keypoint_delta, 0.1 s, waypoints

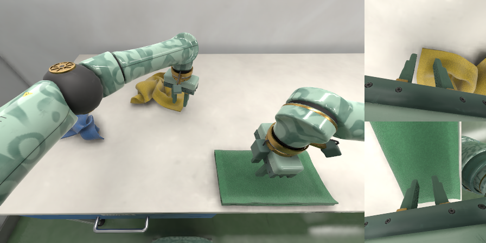R 203 396 157, 0 100 -1, 1 -1 -100, 26. L -9 423 430, -6 100 1, -93 -6 37, 34. Base. Head 0 52. Camera 1271, 0 79 62, 100 0 0

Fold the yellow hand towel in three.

R500500500500499505500500496 L500500500499501502499501502 B500501500 E499500
